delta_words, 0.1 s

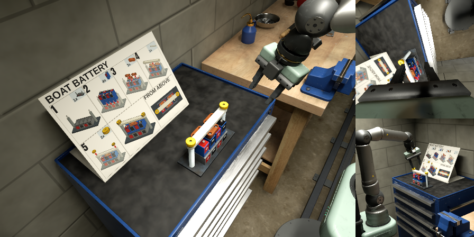R 200 434 500, -27 95 13, 58 27 -77, 51. Camera 1603, -5 72 69, 100 7 0

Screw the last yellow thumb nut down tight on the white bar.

R right 4 near 2 tipaway 1 ccw 2
